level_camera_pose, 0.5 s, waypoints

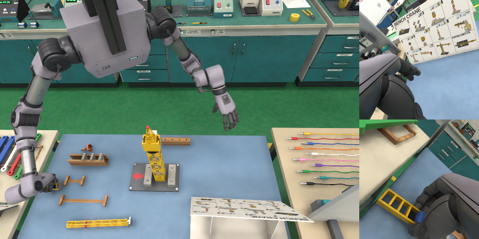R -698 1065 423, 6 100 1, 1 -1 100, 23, tips 15 27 124, 22 65 125, 5 65 125, -11 40 61, -27 38 55. L 164 833 647, 0 100 0, -46 0 89, 96, tips 15 12 123, 26 -105 124, 5 -106 125, -16 -106 122, -40 -102 103. Base. Camera 1802, -3 79 62, 100 4 0
R325766356506600501501499600023t500500500i500500500m500500500r500500500l500500500 L541708412500600500454500589096t500500500i500500500m500500500r500500500l500500500 B500500500

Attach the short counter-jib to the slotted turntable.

R330756352504600499510500600008t504533487i498482494m500483493r500501496l500501497
